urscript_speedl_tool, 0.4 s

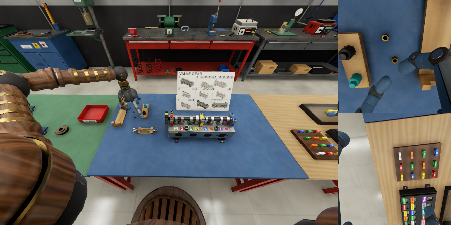R 863 428 240, 0 100 0, 79 0 61, 195, tips 0 -110 179, 145 0 158, 0 110 179, -146 0 158. L -285 627 608, 0 100 -1, -73 0 -68, 24, tips 0 21 163, 143 0 160, 0 -22 163, -146 0 157. Base. Head 10 48. Camera 685, 0 75 66, 100 0 0

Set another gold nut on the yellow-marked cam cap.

speedl(in_tool([0.000, 0.000, 0.000, 0.00, 0.00, 0.00]), a=5) # right
rq_move(0) # right
set_thumb([0.000, 0.000, 0.000]) # right
set_index([0.000, 0.000, 0.000]) # right
set_middle([0.000, 0.000, 0.000]) # right
set_ring([0.000, 0.000, 0.000]) # right
speedl(in_tool([-0.006, 0.000, 0.028, 0.00, 0.01, -0.01]), a=5) # left
rq_move(224) # left
set_thumb([0.000, 0.000, 0.000]) # left
set_index([0.000, 0.000, 0.000]) # left
set_middle([0.000, 0.000, 0.000]) # left
set_ring([0.000, 0.000, 0.000]) # left
set_base([0.000, 0.000, 0.000])
set_head([0.00, 0.00])
